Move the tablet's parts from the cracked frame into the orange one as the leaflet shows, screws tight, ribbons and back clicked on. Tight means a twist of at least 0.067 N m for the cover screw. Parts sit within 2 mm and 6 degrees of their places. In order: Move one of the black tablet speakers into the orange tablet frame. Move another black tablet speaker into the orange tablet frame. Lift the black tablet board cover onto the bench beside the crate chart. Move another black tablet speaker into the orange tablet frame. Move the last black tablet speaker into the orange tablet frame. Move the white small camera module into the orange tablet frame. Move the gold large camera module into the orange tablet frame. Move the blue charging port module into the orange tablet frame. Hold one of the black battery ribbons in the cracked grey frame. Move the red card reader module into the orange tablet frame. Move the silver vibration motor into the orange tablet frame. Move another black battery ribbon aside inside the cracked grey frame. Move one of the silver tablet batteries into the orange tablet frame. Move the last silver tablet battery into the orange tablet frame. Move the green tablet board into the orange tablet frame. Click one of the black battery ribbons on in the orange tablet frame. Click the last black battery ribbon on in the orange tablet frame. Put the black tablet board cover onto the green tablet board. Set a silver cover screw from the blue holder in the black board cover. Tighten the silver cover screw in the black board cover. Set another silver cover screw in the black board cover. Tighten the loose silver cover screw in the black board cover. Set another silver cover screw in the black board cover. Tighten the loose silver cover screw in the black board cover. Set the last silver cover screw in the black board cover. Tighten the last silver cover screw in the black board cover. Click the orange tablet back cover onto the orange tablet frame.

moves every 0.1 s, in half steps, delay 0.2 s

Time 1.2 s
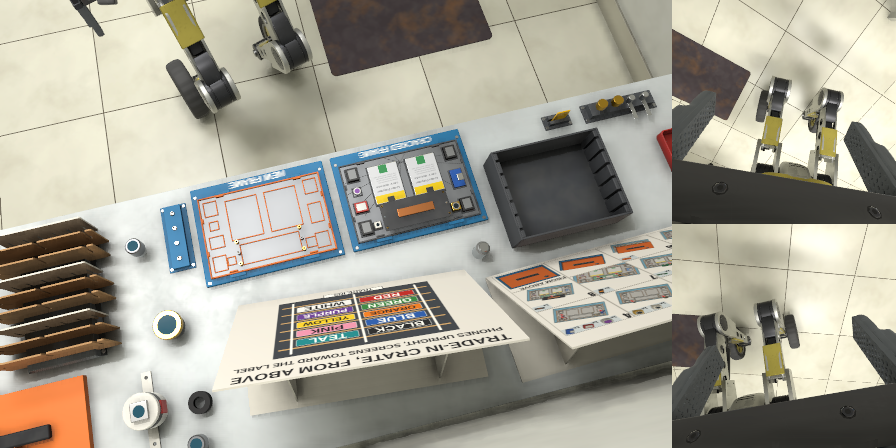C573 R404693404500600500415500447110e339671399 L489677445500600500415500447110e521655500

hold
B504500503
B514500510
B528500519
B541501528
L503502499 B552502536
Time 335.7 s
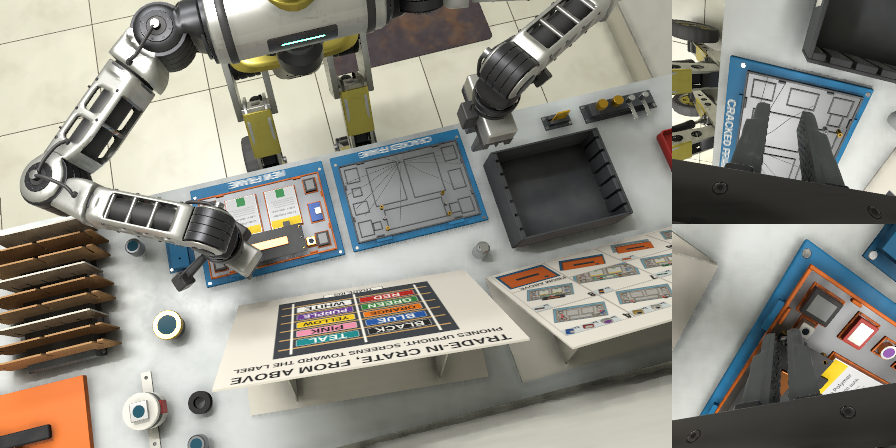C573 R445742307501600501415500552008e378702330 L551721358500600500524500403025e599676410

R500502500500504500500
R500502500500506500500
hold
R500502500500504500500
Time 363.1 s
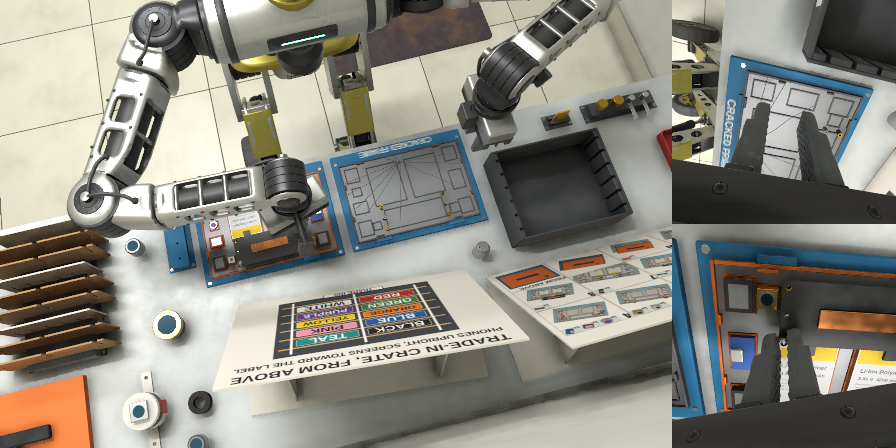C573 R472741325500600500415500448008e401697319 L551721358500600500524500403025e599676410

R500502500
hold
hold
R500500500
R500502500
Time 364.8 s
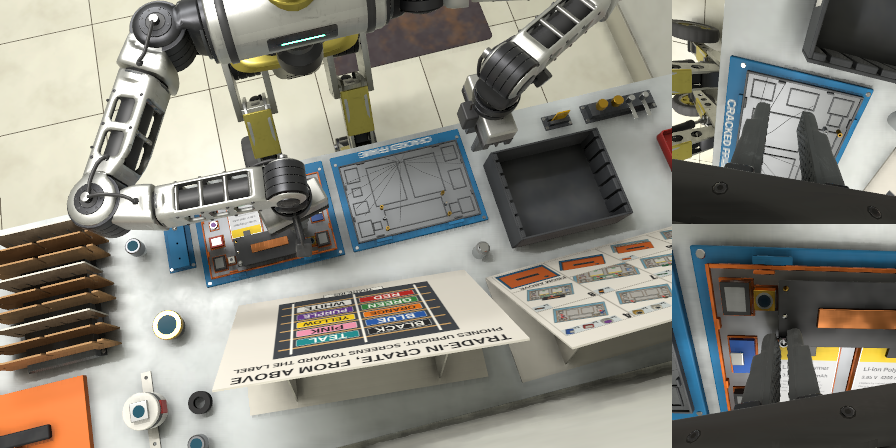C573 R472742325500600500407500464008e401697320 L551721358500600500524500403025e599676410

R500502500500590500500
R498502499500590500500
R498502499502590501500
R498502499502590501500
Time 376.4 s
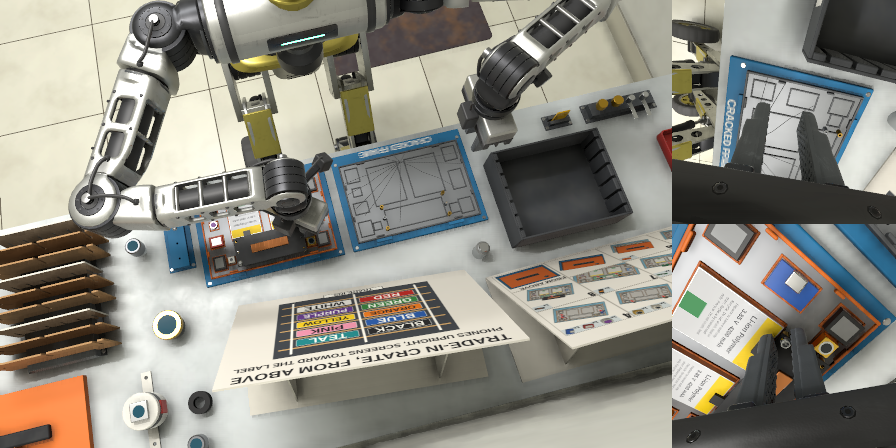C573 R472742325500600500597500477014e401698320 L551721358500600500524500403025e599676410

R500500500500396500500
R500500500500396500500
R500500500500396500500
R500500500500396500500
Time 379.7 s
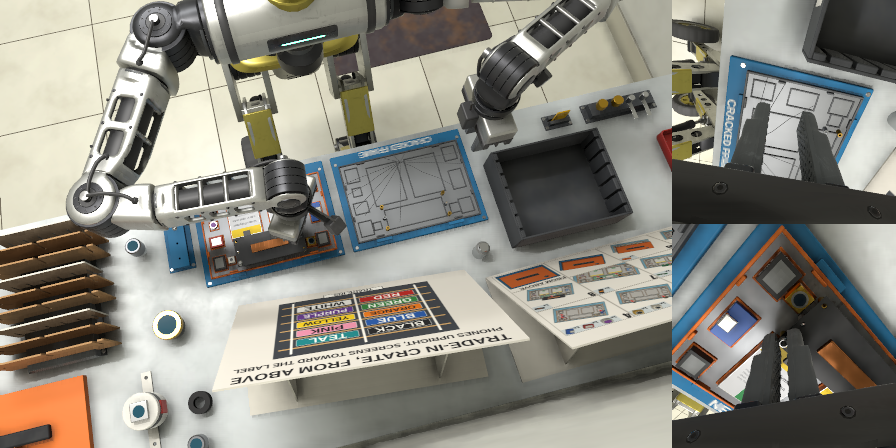C573 R472742325500600500461500408008e400696320 L551721358500600500524500403025e599676410

R501500498500604500500
R501500498500604500500
R501500498500606500500
R501500498500606500500
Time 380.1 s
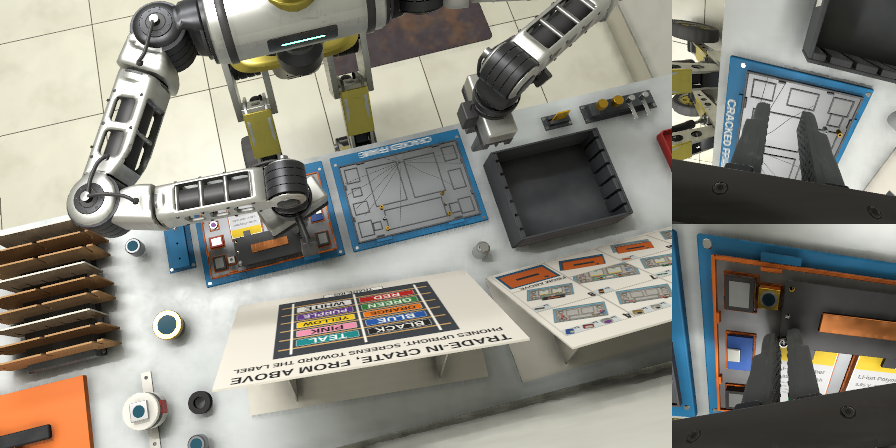C573 R472742325500600500408500460008e401697320 L551721358500600500524500403025e599676410

R499500497500602500500
R499500497500578500500
R499500497500552500500
R498500499500540500500
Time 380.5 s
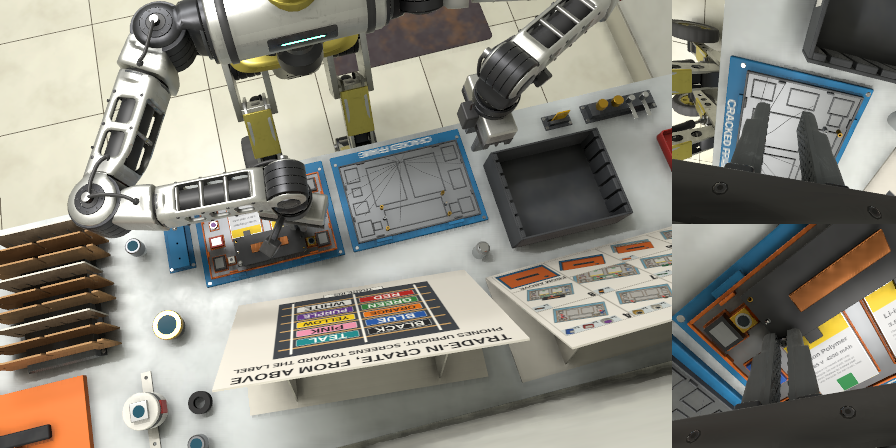C573 R472742325500600500404500528008e401697320 L551721358500600500524500403025e599676410

R498500499500536500500
R498500499500534500500
R498500499500534500500
R498500499500536500500
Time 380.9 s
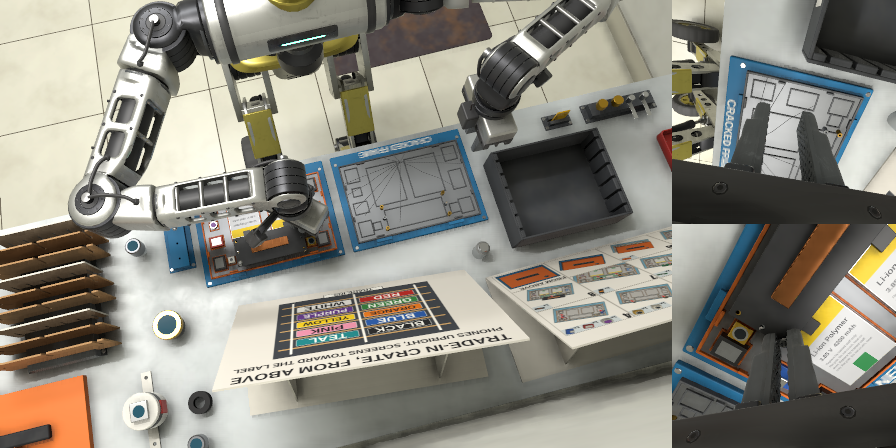C573 R472742325500600500415500553008e401698320 L551721358500600500524500403025e599676410

R500500500500494500500
hold
hold
hold
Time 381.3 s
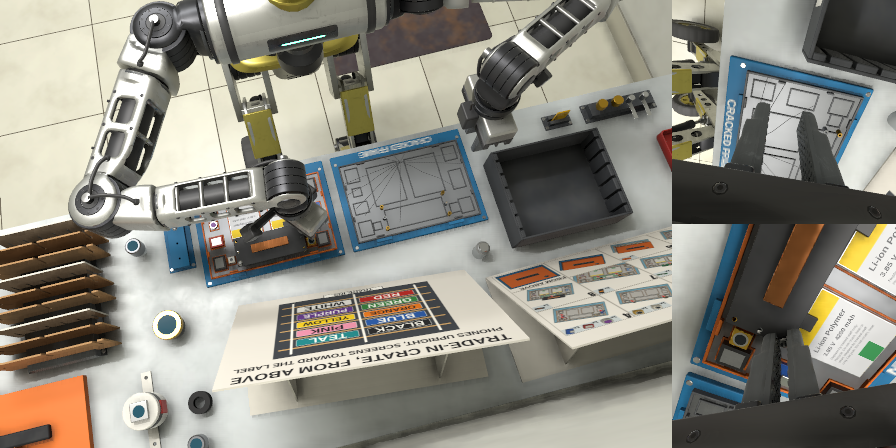C573 R472742325500600500418500557008e401698320 L551721358500600500524500403025e599676410

hold
R500500500500500500515
R500500500500500500506
R500498500
hold
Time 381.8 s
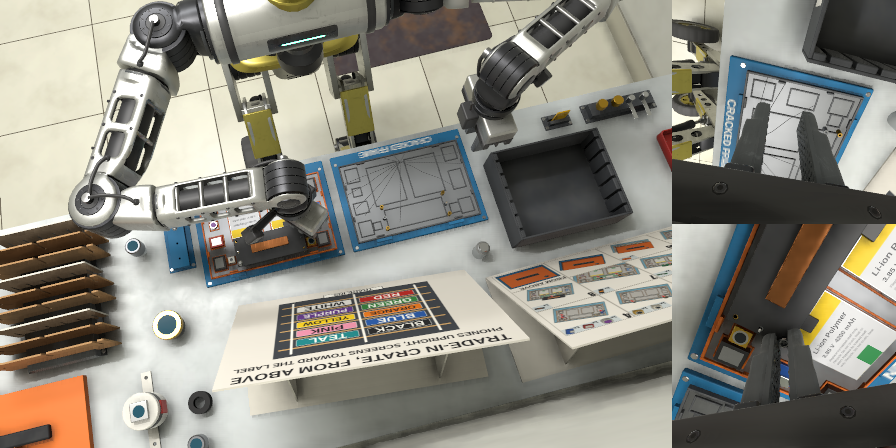C573 R472742325500600500417500556015e401698320 L551721358500600500524500403025e599676410

hold
hold
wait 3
R500500500500494500500
R498502499500458500500
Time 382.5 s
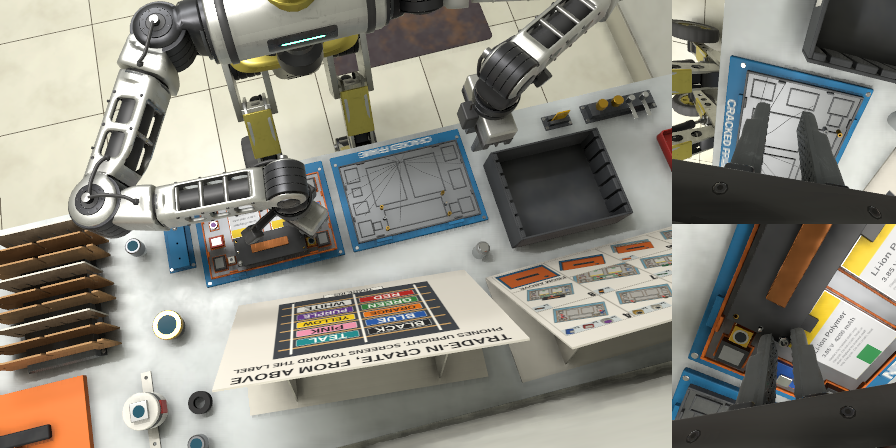C573 R472742325500600500417500556014e401698320 L551721358500600500524500403025e599676410

R498502499500420500500
R500500500500402500500
R500500500500400500500
R500500500500400500500
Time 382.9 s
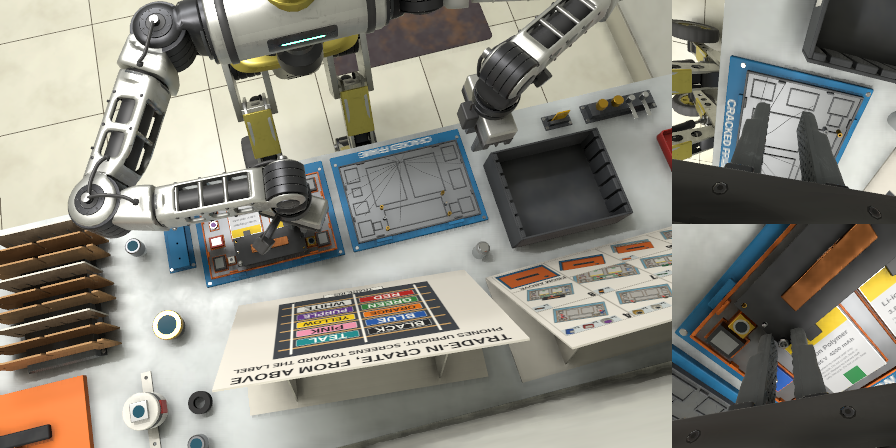C573 R472742325500600500401500511014e401698320 L551721358500600500524500403025e599676410

R500500500500400500500
R500498500500398500500
R500498500500398500500
R500500500500400500500
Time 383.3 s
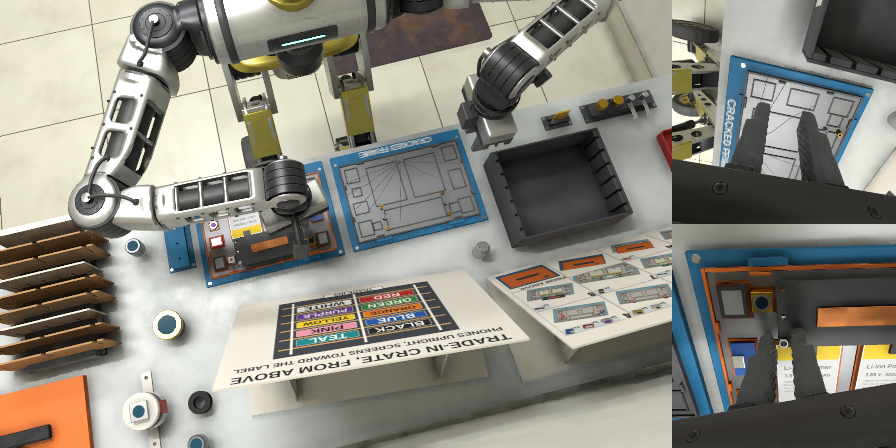C573 R472742325500600500419500441014e401698320 L551721358500600500524500403025e599676410

R500500500500406500500
R500500500500440500500
hold
hold
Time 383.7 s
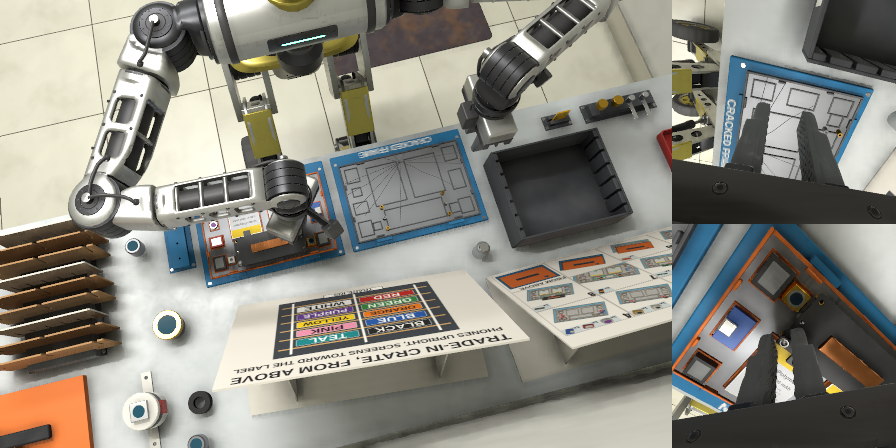C573 R472742325500600500470500405014e401698320 L551721358500600500524500403025e599676410

R500500500500500500500
hold
hold
R500500500500500500486
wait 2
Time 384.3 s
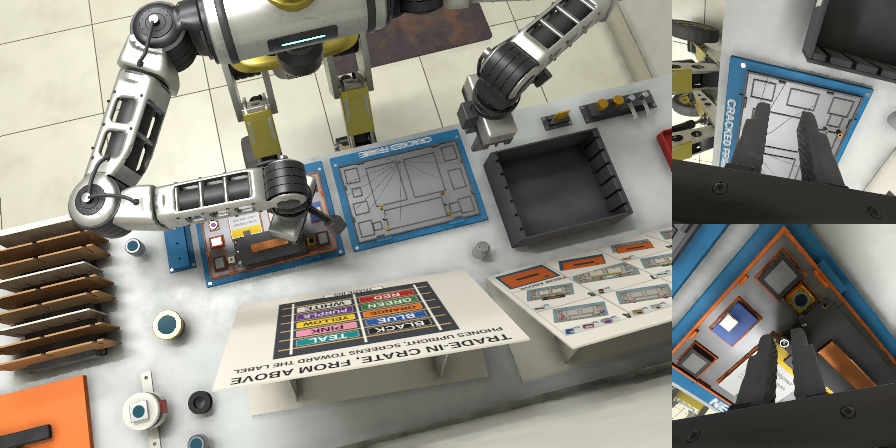C573 R472742325500600500471500404008e401698320 L551721358500600500524500403025e599676410

hold
R500500500500524500500
R500500500500564500500
R500500500500594500500
R500500500500604500500e500494500
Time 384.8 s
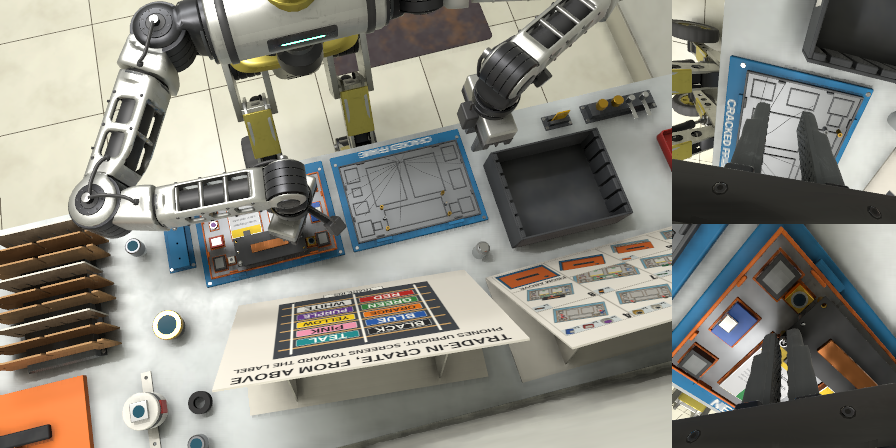C573 R472742325500600500459500409007e401698320 L551721358500600500524500403025e599676410

R500500500500604500500
R500502500500604500500
R499500502500604500500
R499500502500604500500
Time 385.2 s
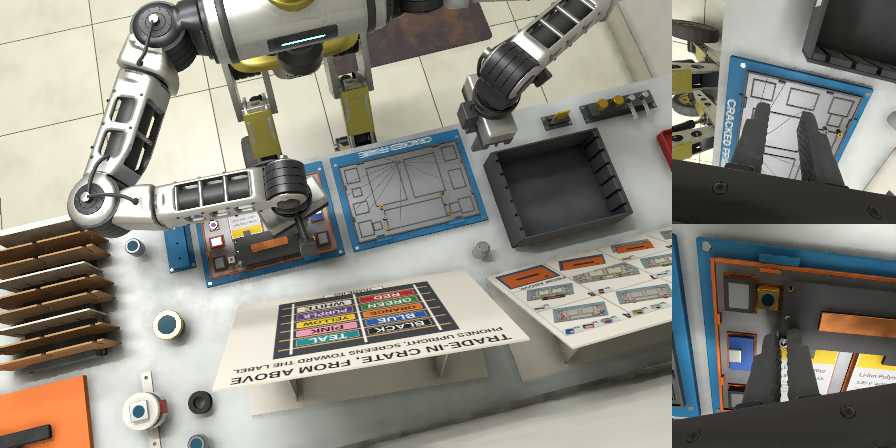C573 R472742325500600500407500462007e401697320 L551721358500600500524500403025e599676410

R499500502500604500500
R499502502500604500500
R499502502502604501500
R499502502502604501500
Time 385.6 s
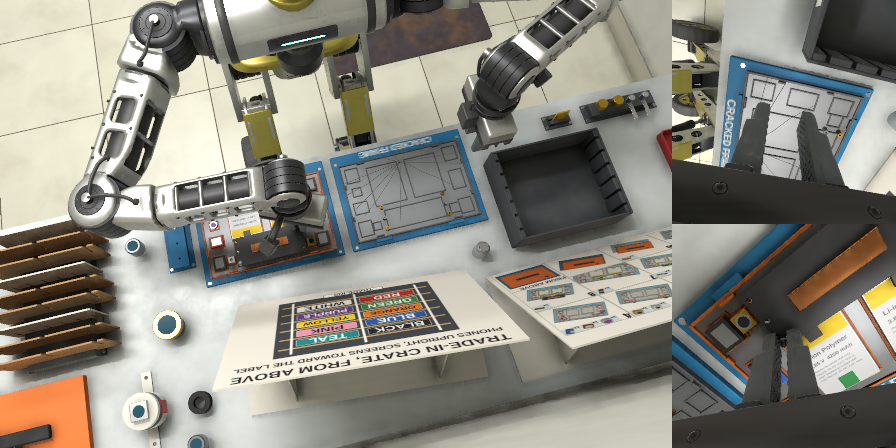C573 R472742325500600500407500538007e401698320 L551721358500600500524500403025e599676410

R499500502500606500500
R499500502500606500500
R499500502500604500500e500496500
R499500502500604500500
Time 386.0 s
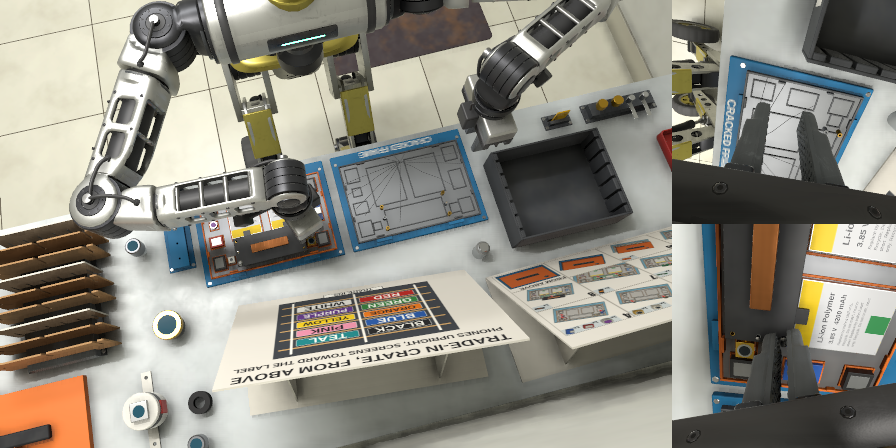C573 R472742325500600500461500592007e401699320 L551721358500600500524500403025e599676410

R499500502500604500500
R499500502500604500500
R499500502500604500500
R499502502500604500500
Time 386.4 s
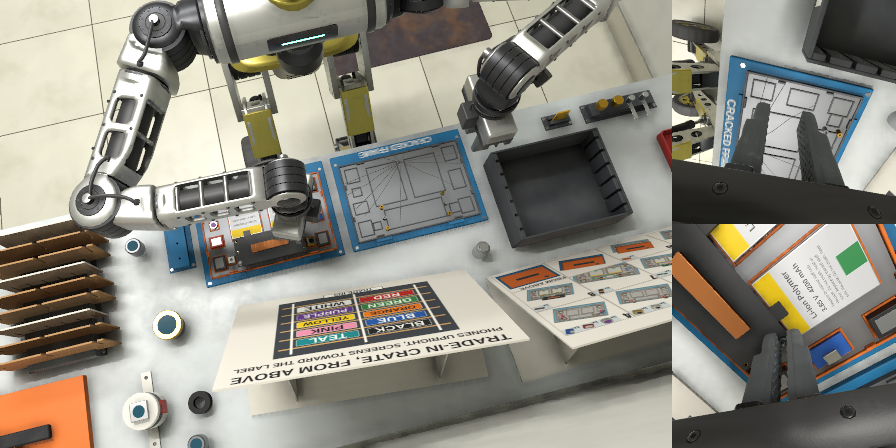C573 R472742325500600500536500593007e401698320 L551721358500600500524500403025e599676410

R499502502500604500500
R499502502500604500500
R499500502500604500500e498496499
R499500502500604500500
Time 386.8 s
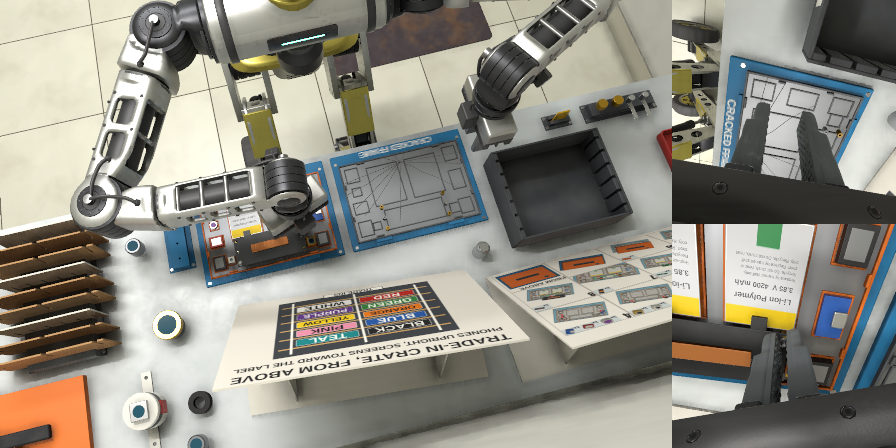C573 R472742325500600499591500542007e401699320 L551721358500600500524500403025e599676410

R499500502501606498500
R499500502501606498500
R501500503502604501500
R501500503502604501500
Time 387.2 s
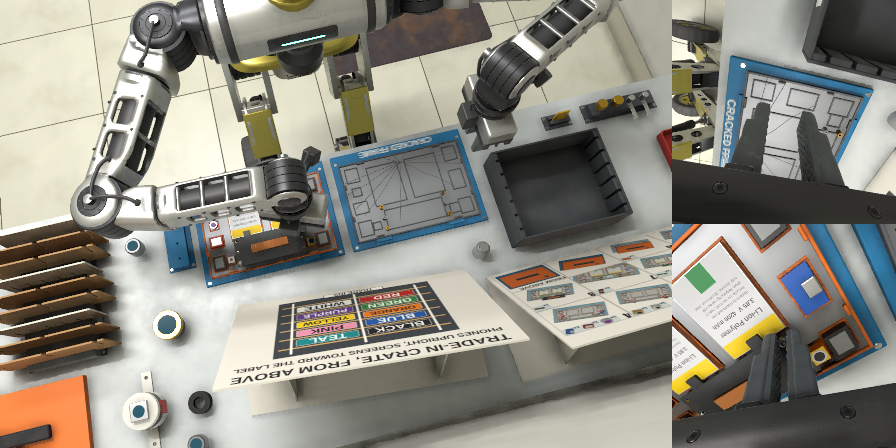C573 R472742325500600499594500466007e401699320 L551721358500600500524500403025e599676410

R501500503500582500500
R501500503500540500500
hold
hold
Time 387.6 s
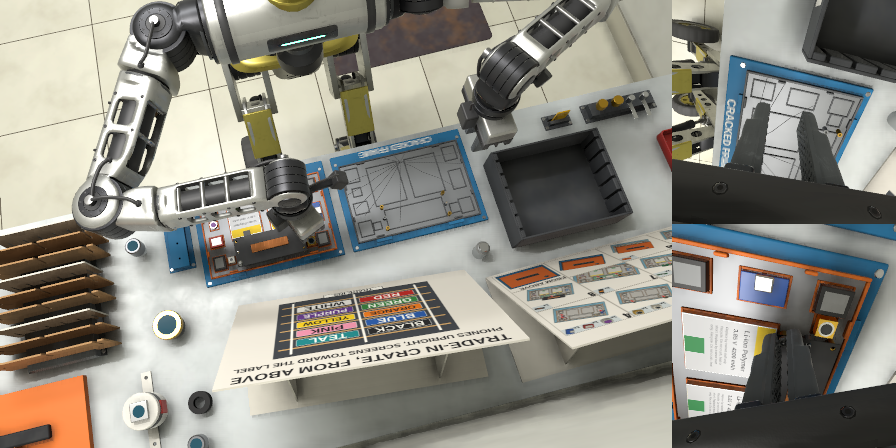C573 R472742325499600499554500416007e401699320 L551721358500600500524500403025e599676410

R500500500500500500500
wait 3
R500500500500500500514
R500500500500500500506
hold
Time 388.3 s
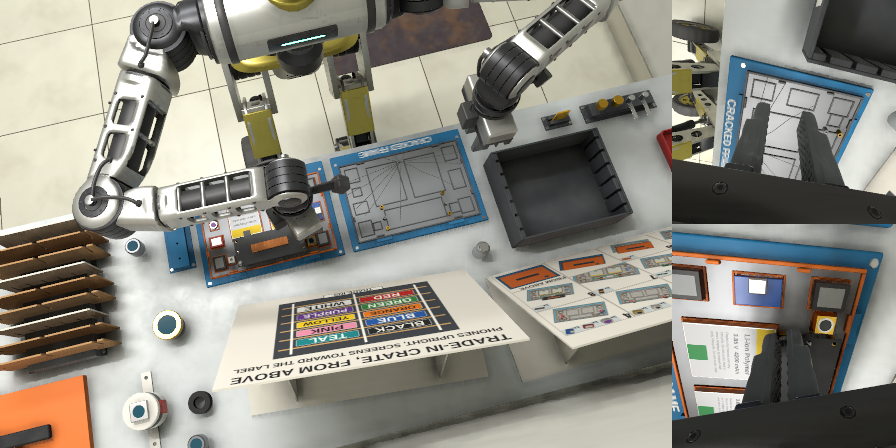C573 R472742325499600499553500415007e401699320 L551721358500600500524500403025e599676410

hold
R500500500500496500500
R500500500501464498500
R502500501501424498500
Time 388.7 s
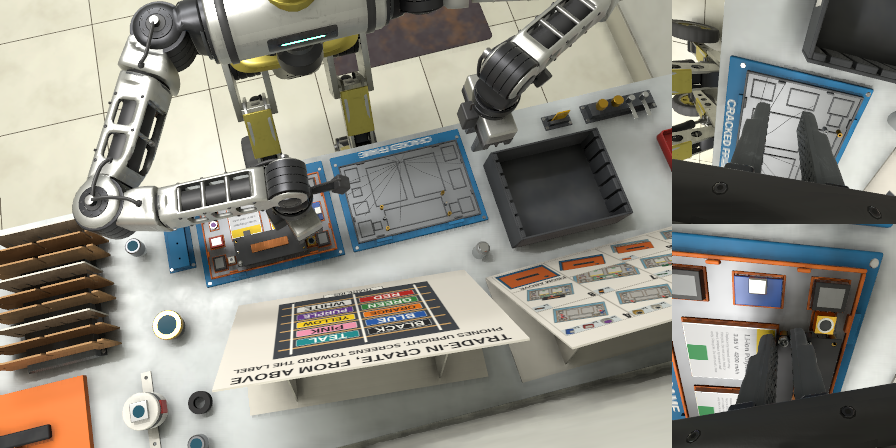C573 R472742325499600499553500415013e401699320 L551721358500600500524500403025e599676410

R502500501500400500500
R502500501500396500500
R500500500500396500500
R498500499500396500500
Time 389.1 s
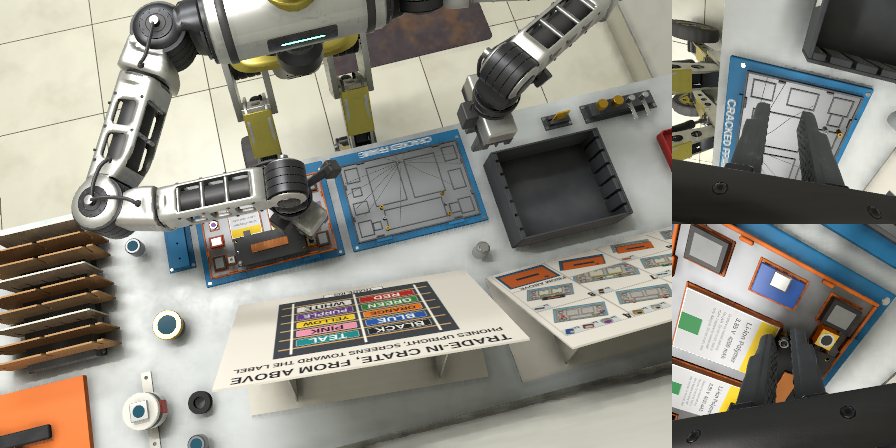C573 R472742325500600500590500457013e401699320 L551721358500600500524500403025e599676410

R500500500500394500500
R500500500500394500500
R500500500500396500500
R500500500500396500500
